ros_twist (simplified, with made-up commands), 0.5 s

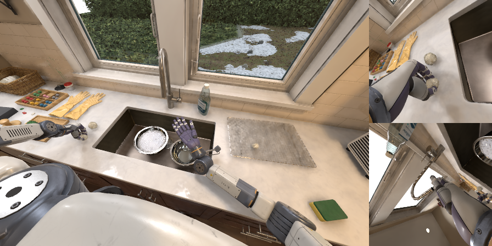R 499 169 1128, 30 36 88, 56 68 -47, 29, tips 56 104 74, 27 143 97, 4 153 102, -18 144 98, -40 121 88. L 298 763 939, 0 1 -100, -85 -53 -1, 19, tips 15 -30 124, 21 -63 125, 4 -65 125, -13 -60 122, -28 -62 109. Base. Head 22 48. Camera 123 30 1548, 62 25 -74, 38 -93 0

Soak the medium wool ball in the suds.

right_twist: {linear: {x: 0.000, y: 0.000, z: 0.000}, angular: {x: 0.00, y: 0.00, z: 0.00}}
right_gripper: {position: 0.030}
right_thumb: {thumb_x: 0.000, thumb_y: 0.000, thumb_z: 0.000}
right_index: {index_x: 0.000, index_y: 0.000, index_z: 0.000}
right_middle: {middle_x: 0.000, middle_y: 0.000, middle_z: 0.000}
right_ring: {ring_x: 0.000, ring_y: 0.000, ring_z: 0.000}
right_little: {little_x: 0.000, little_y: 0.000, little_z: 0.000}
left_twist: {linear: {x: 0.003, y: -0.005, z: 0.071}, angular: {x: -0.01, y: 0.01, z: -0.02}}
left_gripper: {position: 0.007}
left_thumb: {thumb_x: 0.000, thumb_y: 0.005, thumb_z: 0.002}
left_index: {index_x: 0.002, index_y: -0.003, index_z: 0.003}
left_middle: {middle_x: 0.000, middle_y: 0.000, middle_z: 0.000}
left_ring: {ring_x: 0.000, ring_y: 0.000, ring_z: 0.000}
left_little: {little_x: 0.000, little_y: 0.000, little_z: 0.000}
cmd_vel: {linear: {x: 0.000, y: 0.000}, angular: {z: 0.000}}
head: {pan: 0.00, tilt: 0.00}
